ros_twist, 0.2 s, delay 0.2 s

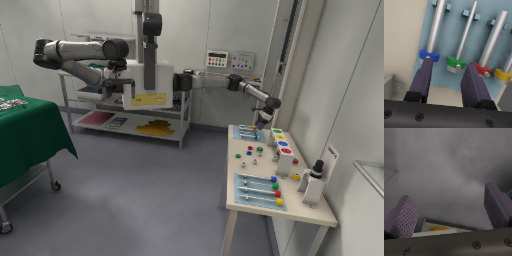R 485 -182 1184, 0 0 -100, 0 -100 0, 94. L 302 675 889, -13 -32 -94, -93 38 0, 42. Base. Camera 1377 -204 1464, -84 33 -43, 33 94 7

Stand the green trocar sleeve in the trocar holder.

right_twist: {linear: {x: 0.000, y: 0.000, z: 0.000}, angular: {x: 0.00, y: 0.00, z: 0.00}}
right_gripper: {position: 0.094}
left_twist: {linear: {x: -0.015, y: 0.023, z: -0.020}, angular: {x: 0.00, y: 0.00, z: -0.09}}
left_gripper: {position: 0.042}
cmd_vel: {linear: {x: 0.000, y: 0.000}, angular: {z: 0.00}}
